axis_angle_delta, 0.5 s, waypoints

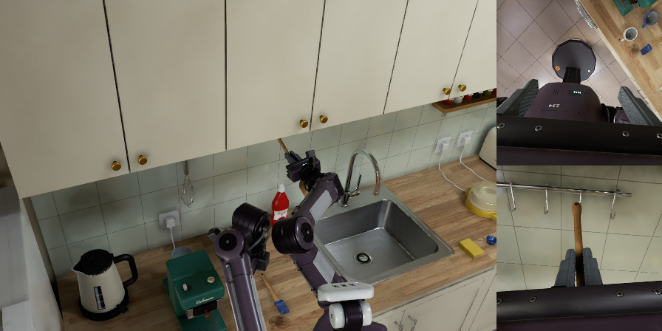R 389 -683 501, 71 -70 -7, -68 -71 16, 10. L 306 -37 556, 0 0 -100, 0 -100 0, 110. Camera 51 702 1489, 27 -76 -59, -94 -35 2

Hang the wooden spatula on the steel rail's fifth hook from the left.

right position: 2.5 -3.2 0.8; rotation: 0.59 0.72 -0.37 3.7; gripper: 0.0
left position: 0.0 0.0 0.0
